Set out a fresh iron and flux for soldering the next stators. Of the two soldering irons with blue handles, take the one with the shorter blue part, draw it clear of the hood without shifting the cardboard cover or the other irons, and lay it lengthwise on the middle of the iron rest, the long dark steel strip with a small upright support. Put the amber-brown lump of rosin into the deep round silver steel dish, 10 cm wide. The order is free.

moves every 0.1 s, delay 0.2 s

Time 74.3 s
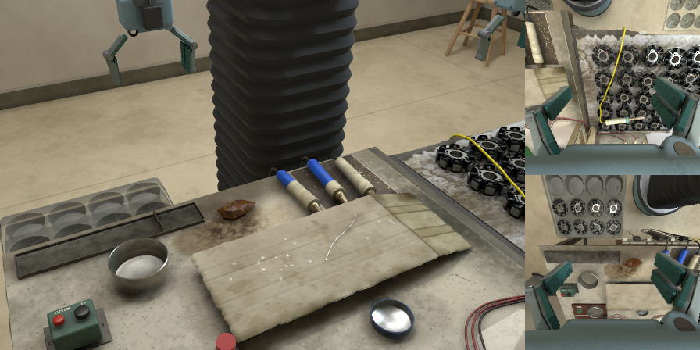C534 R453591463500600500589500545120e428496504 L622591491500600500589500545120e596548542

hold
R499500500
R496500500500501500500
R492500500499503500500
R486501500498506499500
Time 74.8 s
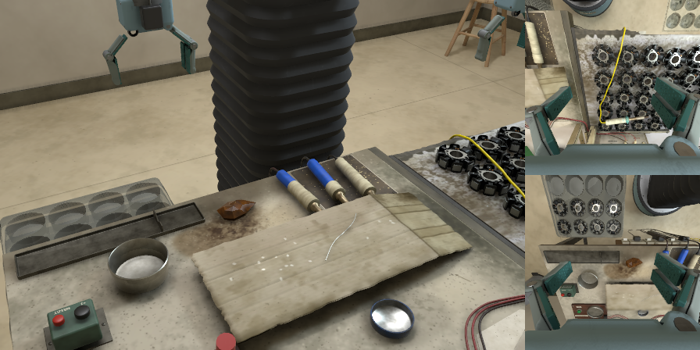C534 R452591463500600500589500545120e428496504 L622591491500600500589500545120e596548542

R481503499497508499500
R479505499496510500500
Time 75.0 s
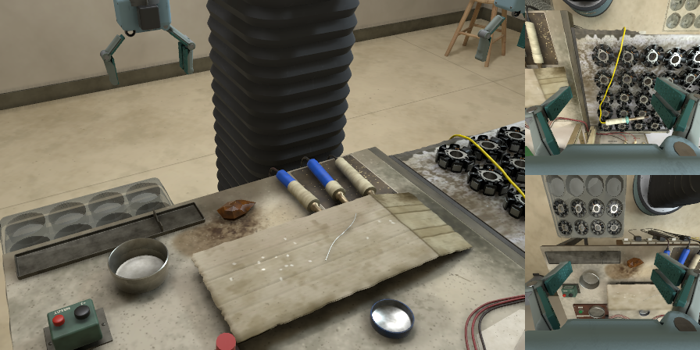C534 R451591463500600500590500543120e426498505 L622591490500600500589500545120e596548542

R478509499496512500500
R479514498495514499500
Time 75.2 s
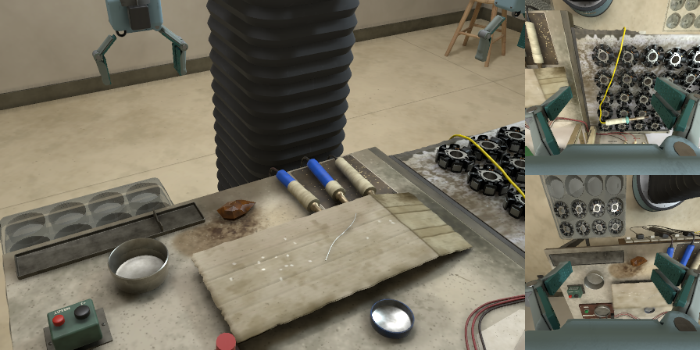C534 R447591462501600498592500538120e420502508 L622591490500600500589500545120e596548542

R482519497495516499500
R489524496494518499500e487559516
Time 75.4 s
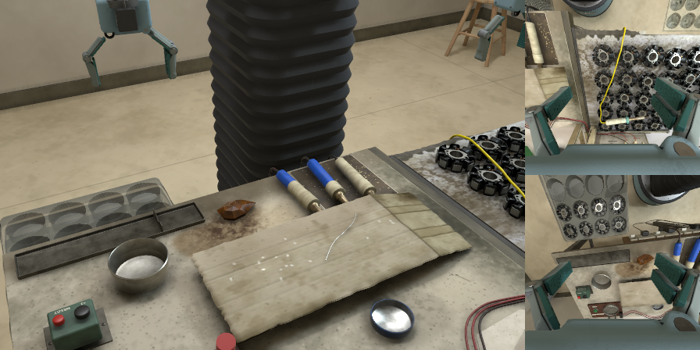C534 R443593462502600494595500530120e414509512 L622591490500600500589500545120e596548542

R498527494494520499500e494570516
R509529491494522498500
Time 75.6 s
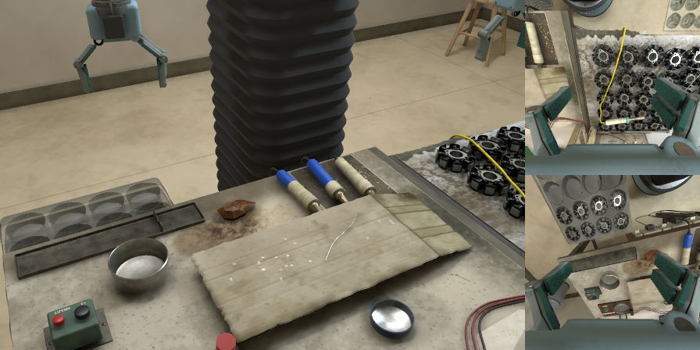C534 R439597461503600491598499519120e409520516 L622591491500600500589500545120e596548542

R520528489494522497500
R531525487494522496500
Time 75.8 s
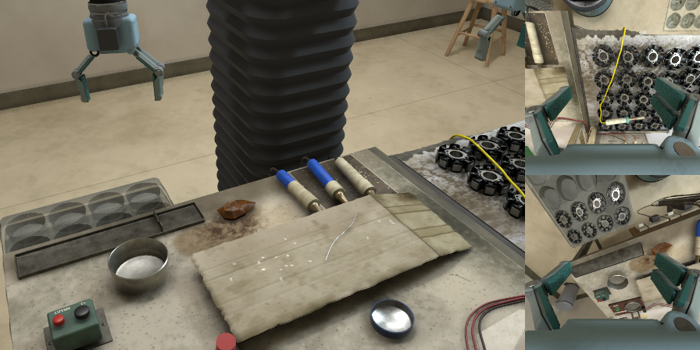C534 R438602460503599486600498505120e407534520 L622591491500600500589500545120e596548542

R541520486494522496500
R548513486495522496500
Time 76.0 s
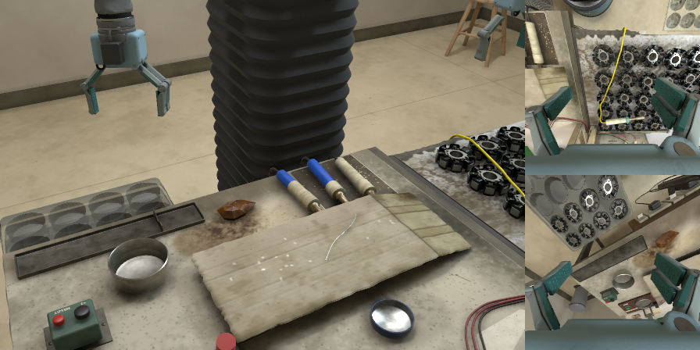C534 R441608458503598482599495489120e411550521 L622591491500600500589500545120e596548542

R553507487496521495500
R553501489497519495500
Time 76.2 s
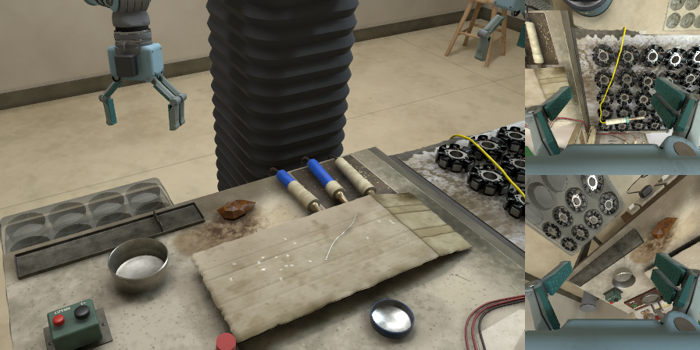C534 R449613455503598478596492474120e419563520 L622591490500600500589500545120e596548542

R552496492498517495500
R547492495498515495500
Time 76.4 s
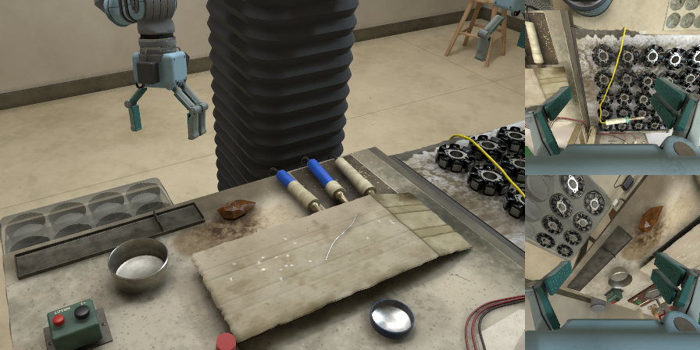C534 R460615452502597476590488459120e431573517 L622591490500600500589500545120e596548542

R540490497499512495500
R532490499499509496500
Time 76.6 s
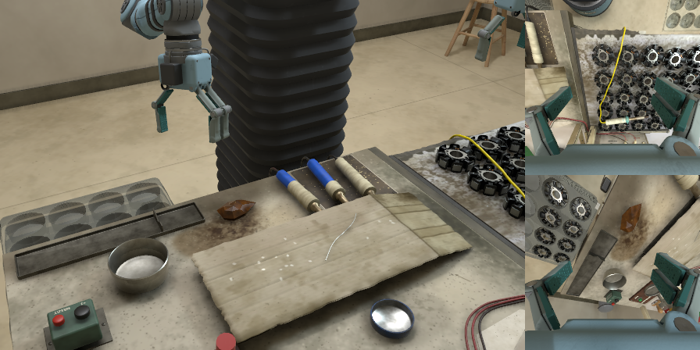C534 R471614450502597474584484448120e443579515 L622591490500600500589500545120e596548542

R521493500499506497500
R511496500
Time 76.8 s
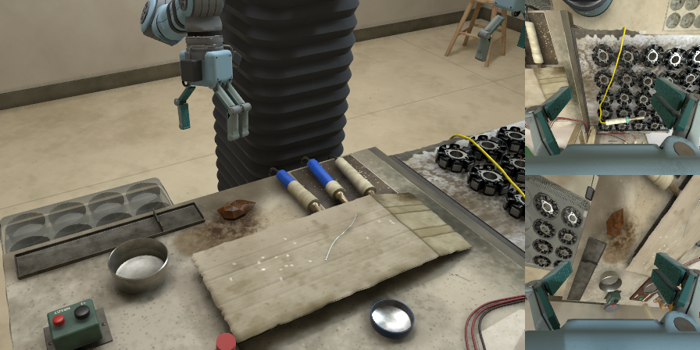C534 R480612449503596473578481440120e452582513 L622591490500600500589500545120e596548542

R505498500
hold
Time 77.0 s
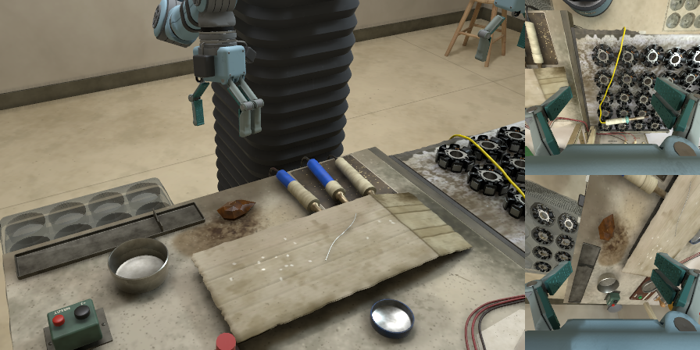C534 R485610450504596473574479436120e457582513 L622591490500600500589500545120e596548542

hold
R499503498503500501460
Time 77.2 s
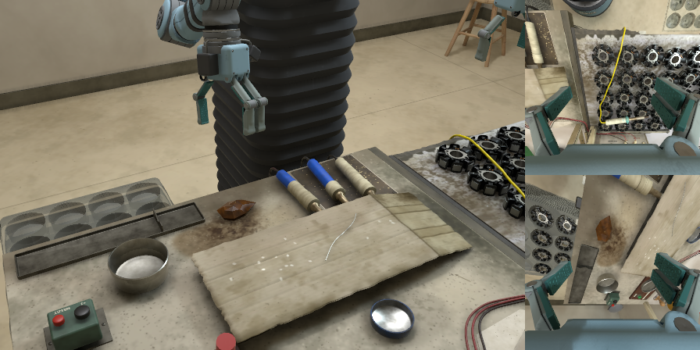C534 R486610449504596472574479436120e459582512 L622591490500600500589500545120e596548542

R500507497506500501460
R501511495509500501460
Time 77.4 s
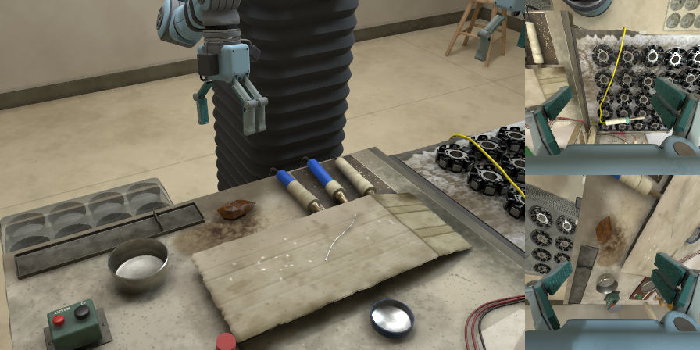C534 R486610449504596472574478436120e459582512 L622591490500600500589500545120e596548542

R501513494512500502460
R501513494512500502474
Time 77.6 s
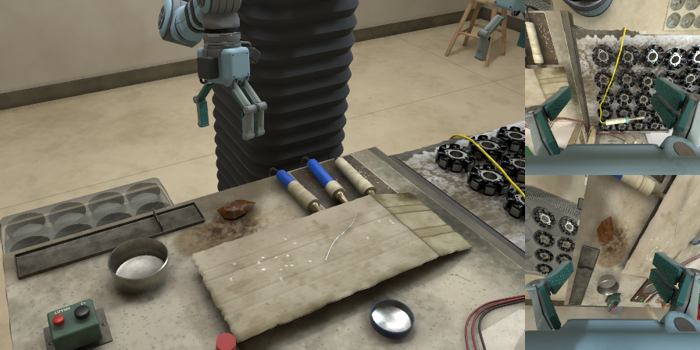C534 R486611449503597477574482435111e460581511 L622591491500600500589500545120e596548542

R500512494511500502500
R500509496509500501500
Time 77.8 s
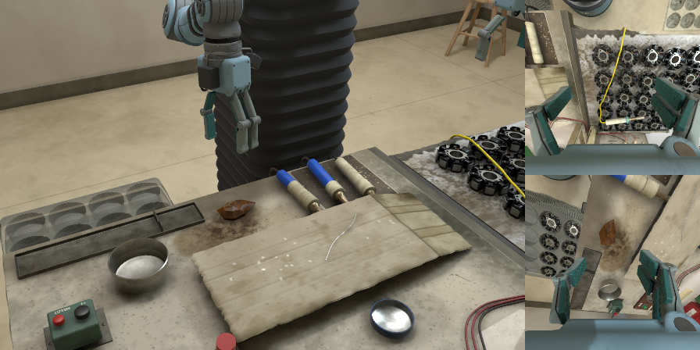C534 R486614447502599486574489434074e464579508 L622591491500600500589500545120e596548542

R500506498506499501500
R500503499
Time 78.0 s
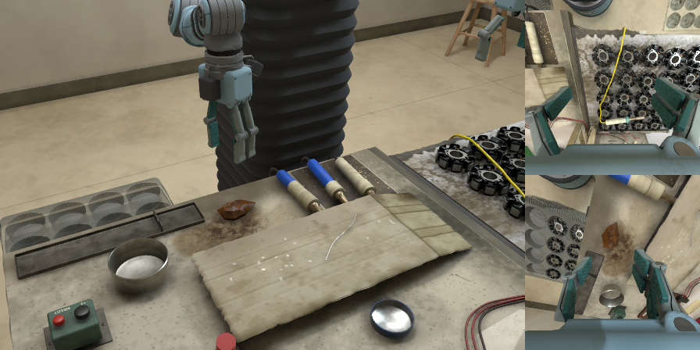C534 R486617446501600495574496433068e467576504 L622591490500600500589500545120e596548542

hold
hold
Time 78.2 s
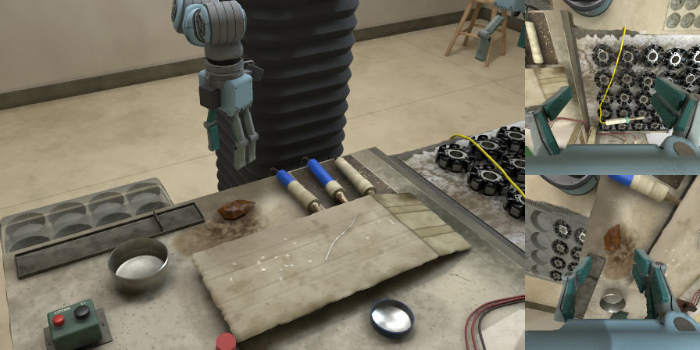C534 R486619446500600500575500433068e469574502 L622591490500600500589500545120e596548542

R500500500 L500500501
R500505500e500504500 L500504501e500505500
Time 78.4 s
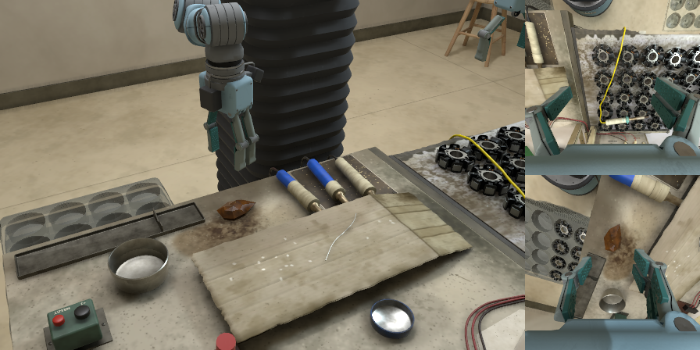C534 R486619445500600500575500434068e469574502 L622591490500600500589500545120e596548542

R500513500e500512500 L500513500e500513500
R500521500e500520500 L500522500e500520500
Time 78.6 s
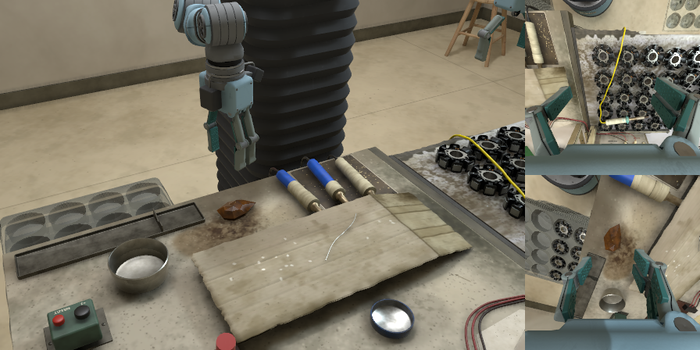C534 R486619445500600500575500434068e469574502 L622591491500600500589500545120e596548542

R500526500e500523500 L500526500e500524500
R500524500e500522500 L500524499e500522500
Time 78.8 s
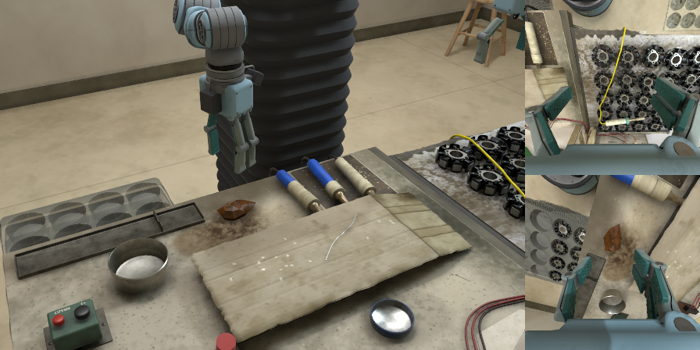C534 R486622445500600500575500434068e469576502 L622594491500600500589500545120e596550543

R500522500e500521500 L500522500e500522500
R500520500e500520499 L500519500e500521500
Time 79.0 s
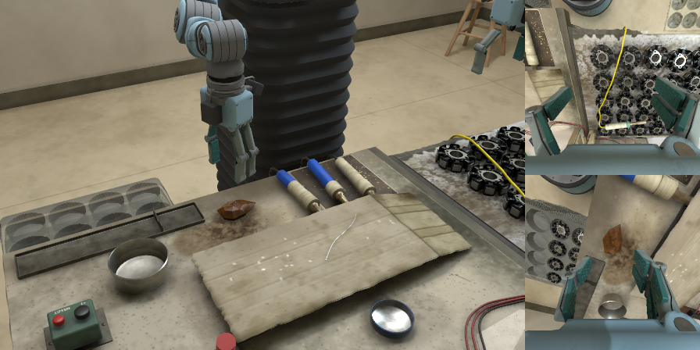C534 R486627445500600500575500434068e469580502 L622599491500600500589500545120e596555543

R500518500e500520499 L500518500e500520500
R500513500e500519498 L500513500e501518499
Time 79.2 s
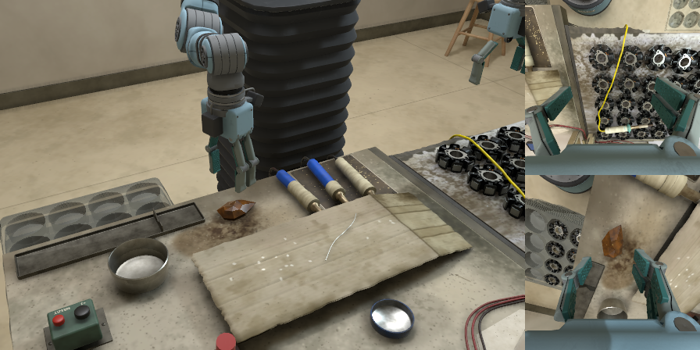C534 R486632445500600500575500434068e469585502 L622604491500600500589500545120e596560543

L500506500
hold
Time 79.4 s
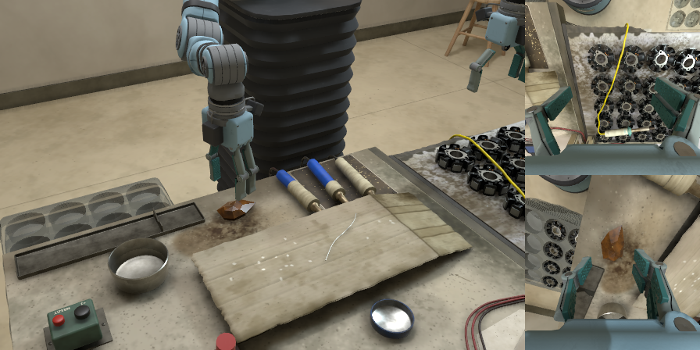C534 R486636445500600500575500434068e469589502 L622608491500600500589500545120e596564543

hold
R500501501
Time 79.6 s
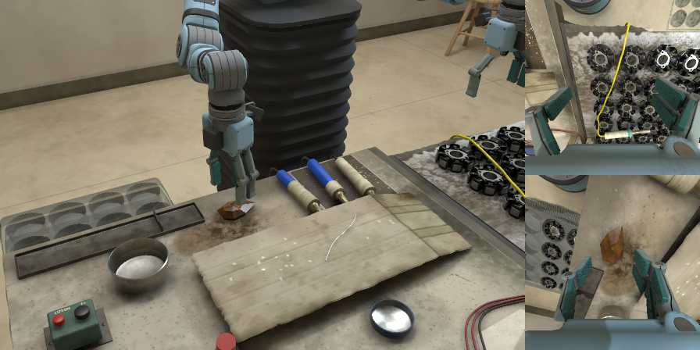C534 R486638445500600500575500434068e469593502 L622610490500600500589500545120e596567542

hold
R500503501
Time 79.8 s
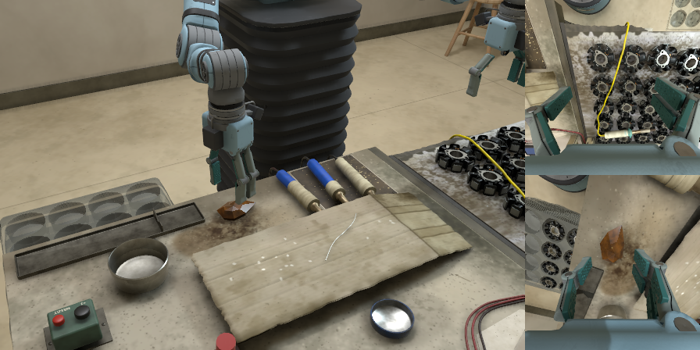C534 R486638445500600500575500434068e469592502 L622610490500600500589500545120e596567542

R500511501
R501520501500501500500
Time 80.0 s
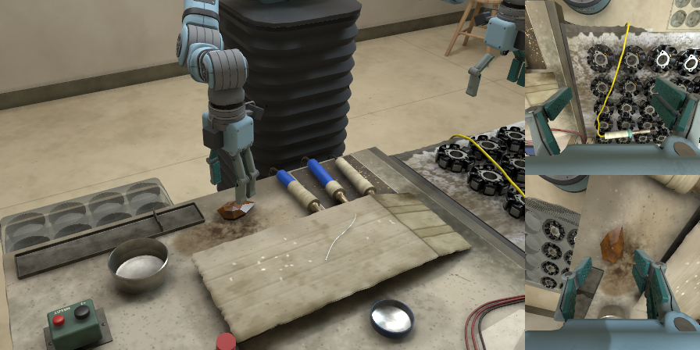C534 R486638445500600500575500434068e469592502 L622610491500600500589500545120e596567542

R501523501
R500523501
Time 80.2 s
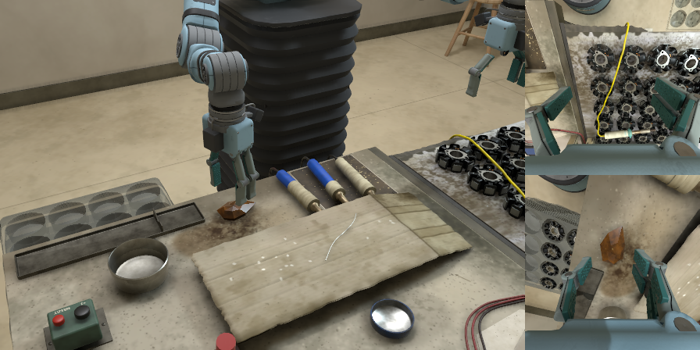C534 R486640445500600500575500434068e469593502 L622610490500600500589500545120e596567542

R500520500
R500516500
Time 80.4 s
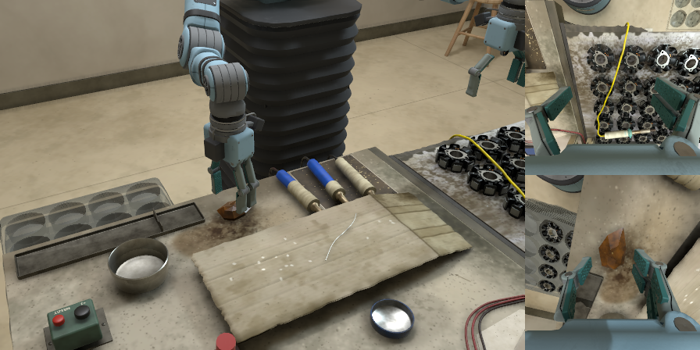C534 R486645446500600500574500433068e470593503 L622610490500600500589500545120e596567542

R500508500
R500502500
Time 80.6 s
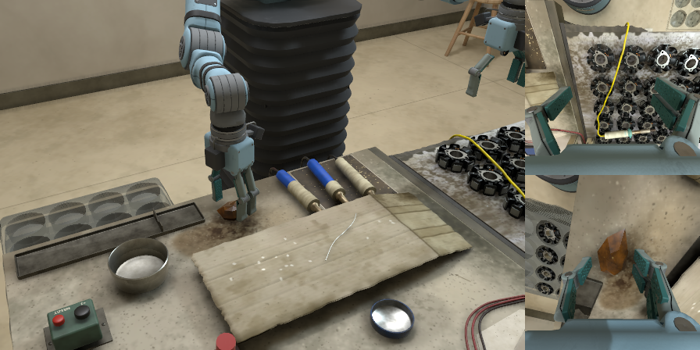C534 R486649446500600500574500433068e470594503 L622610490500600500589500545120e596567542

hold
hold
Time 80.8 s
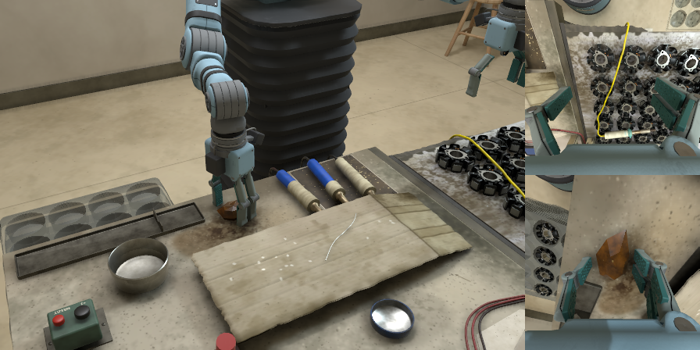C534 R486651446500600500574500433068e471594504 L622610490500600500589500545120e596567542

R500500500500500500470
hold
hold
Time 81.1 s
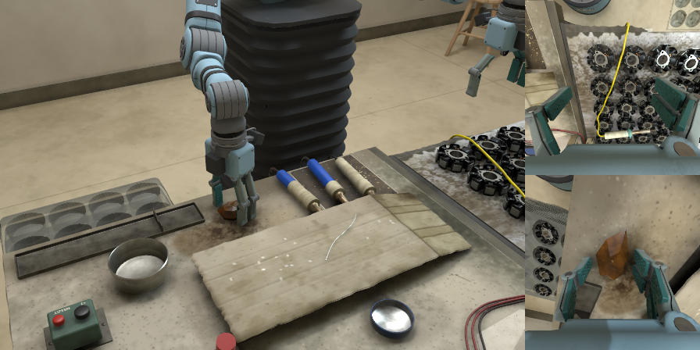C534 R486651446500600500574500433068e471594504 L622610490500600500589500545120e596567542

hold
hold
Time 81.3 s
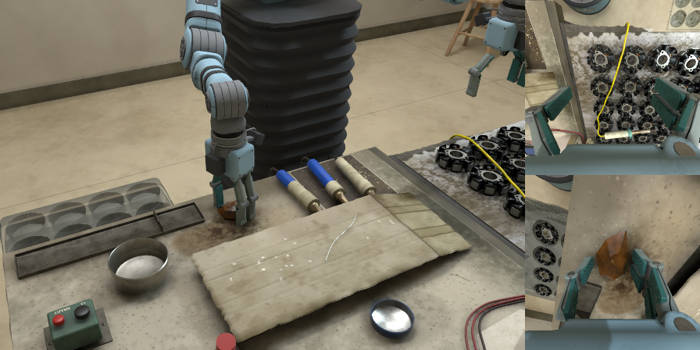C534 R486652445500600500574500433056e471594504 L622610490500600500589500545120e596567542

hold
hold
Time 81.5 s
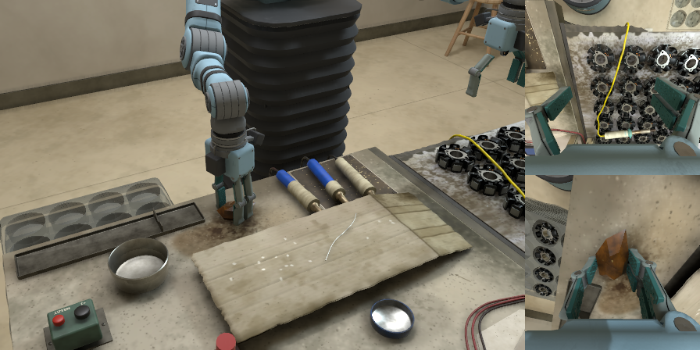C534 R486652445500600500574500433049e471594504 L622610490500600500589500545120e596567542

hold
R500489501
R498477499500499500500
R492470492497496502500
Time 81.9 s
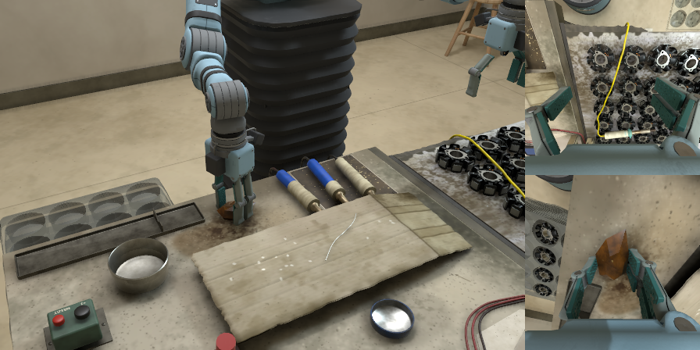C534 R486651446500600500574500433049e471594504 L622610490500600500589500545120e596567542

R484469483494493503500
R477479475491490505500
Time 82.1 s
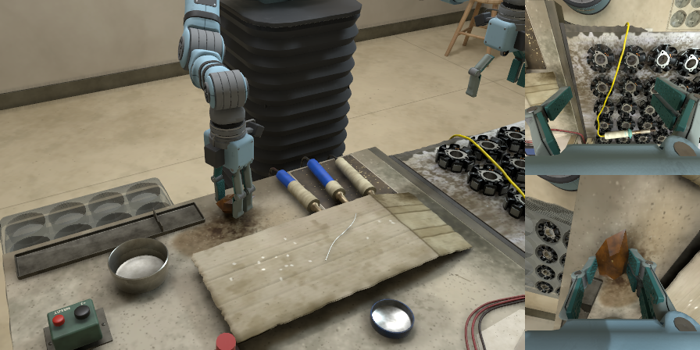C534 R486645445500600499575499434049e470594504 L622610490500600500589500545120e596567542

R472488469488488506500
R471493467486487506500
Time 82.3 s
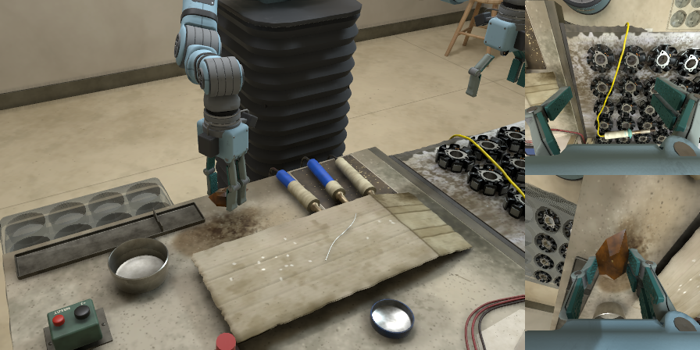C534 R482639441497600493579498439049e468593502 L622610491500600500589500545120e596567542

R469494466485487506500
R469494467485487507500
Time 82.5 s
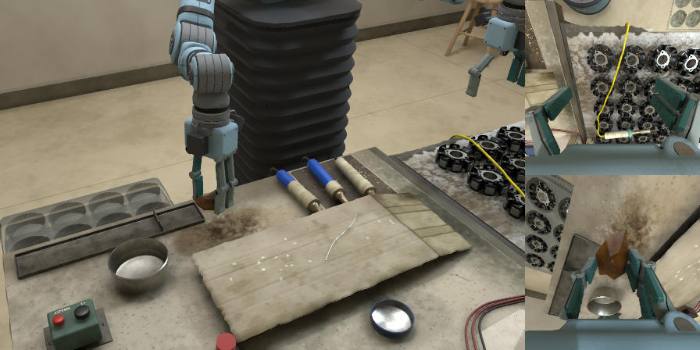C534 R478638436495599487583497444049e466591501 L622610490500600500589500545120e596567542

R469493467485486507500
R471493468485487507500
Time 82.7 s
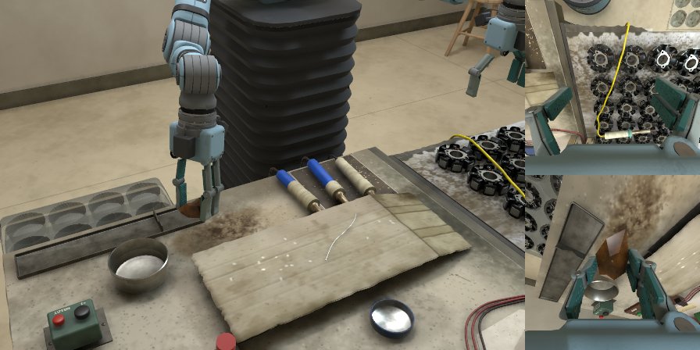C534 R470637427492596475589495455049e463590500 L622610490500600500589500545120e596567542

R471493468485487506500
R471493468486487506500
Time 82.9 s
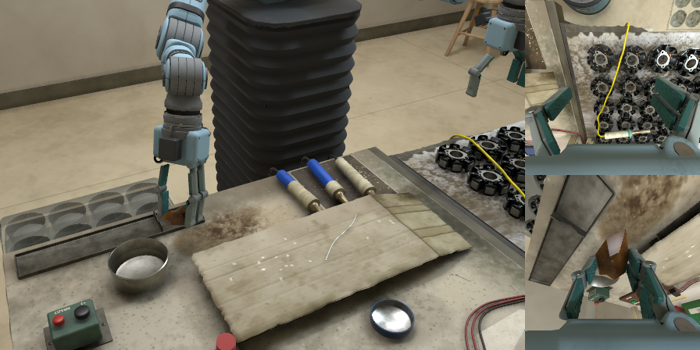C534 R465636422491594467592496462049e459589500 L622610490500600500589500545120e596567542

R473494470487488506500
R478495476489490505500
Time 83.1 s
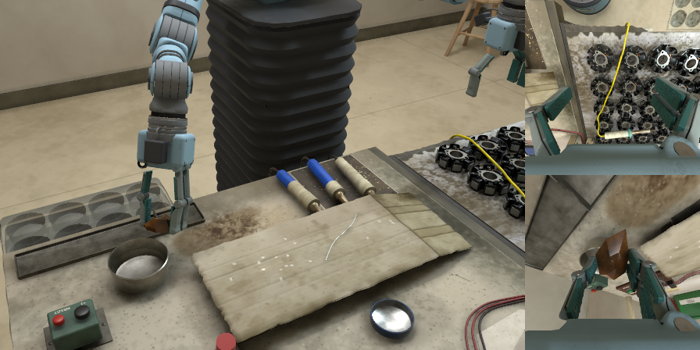C534 R457634414491589455596496474049e456587499 L622610490500600500589500545120e596567542

R485495484492493504500
R493497492495497502500
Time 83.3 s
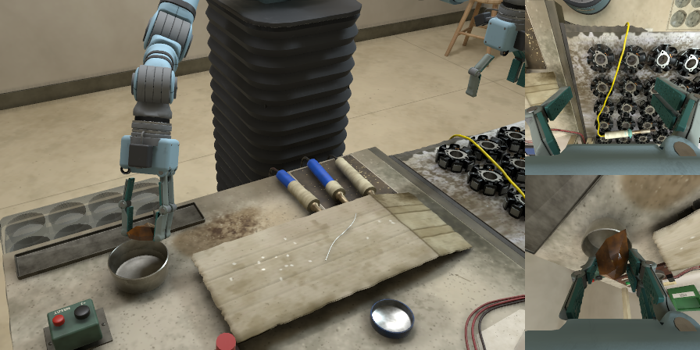C534 R452633407492584447598499482049e454585498 L622610490500600500589500545120e596567542

hold
hold
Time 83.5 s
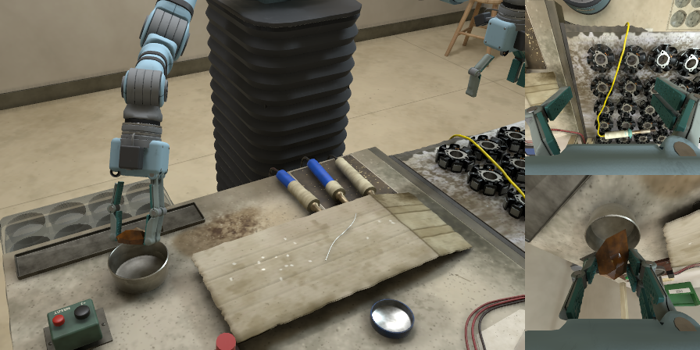C534 R449632405492582443599500487049e453584498 L622610490500600500589500545120e596567542

hold
R500506500
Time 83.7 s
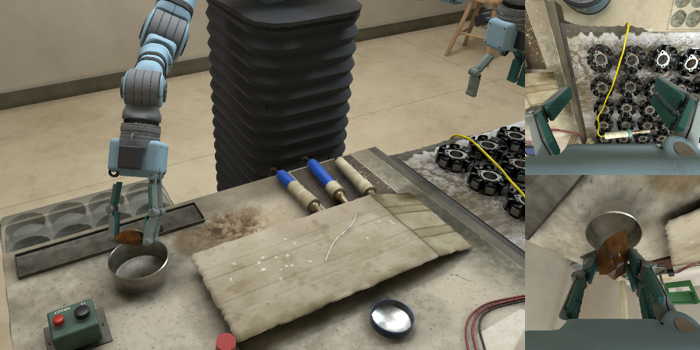C534 R449632404492581442599500486049e452584498 L622610490500600500589500545120e596567542

R500512500
R500515500
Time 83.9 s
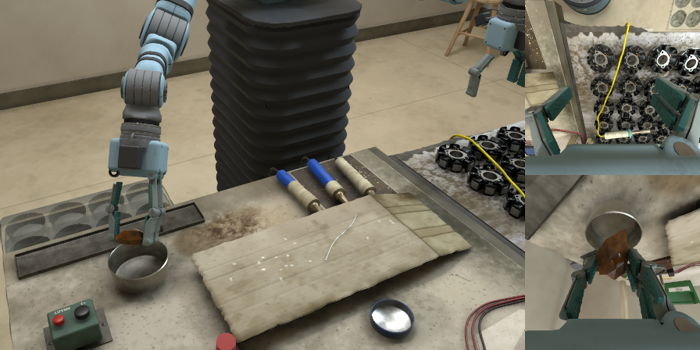C534 R449632404492581442599500486049e452584498 L622610490500600500589500545120e596567542

R500515501
R500514501
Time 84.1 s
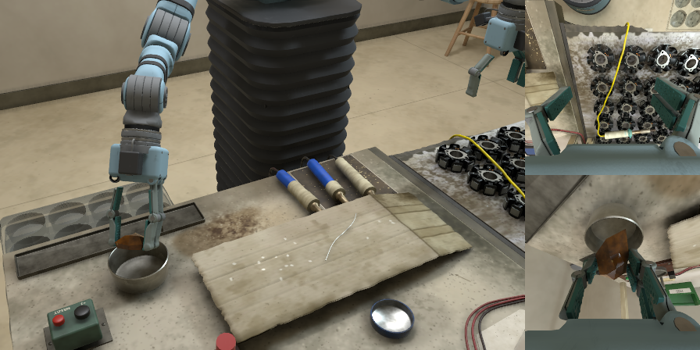C534 R449635404492581442599500486049e453584498 L622610490500600500589500545120e596567542

R500514501
R500513500
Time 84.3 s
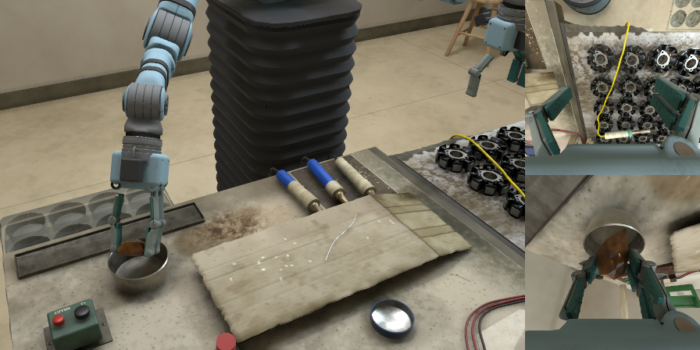C534 R449639404492581442599500486049e454584498 L622610490500600500589500545120e596567542

R500512500
hold
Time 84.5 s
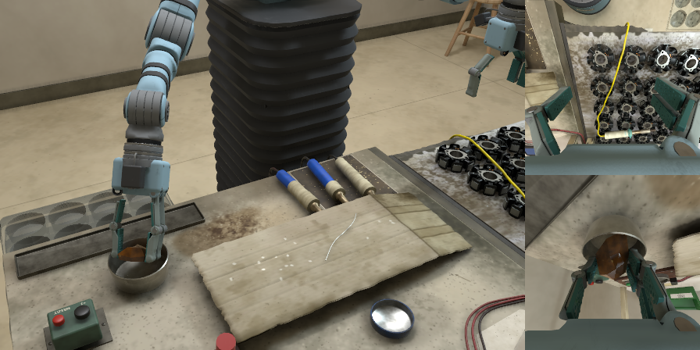C534 R449642404492581442599500486049e455584497 L622610490500600500589500545120e596567542

R501502500
hold
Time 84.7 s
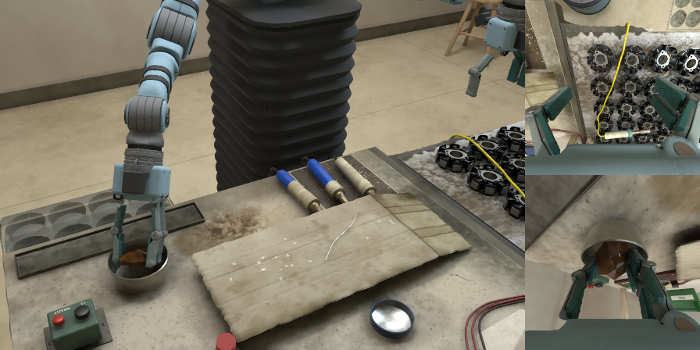C534 R449644404492581442599500486049e457583496 L622610490500600500589500545120e596567542

hold
R500500500500499500510
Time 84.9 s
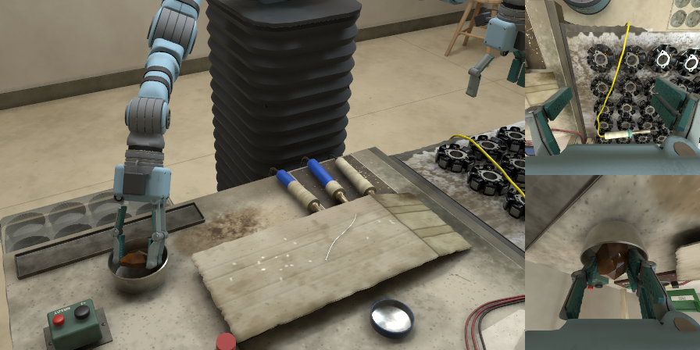C534 R449645404492581442599500486049e457583496 L622610490500600500589500545120e596567542

R500500500500499500508
hold
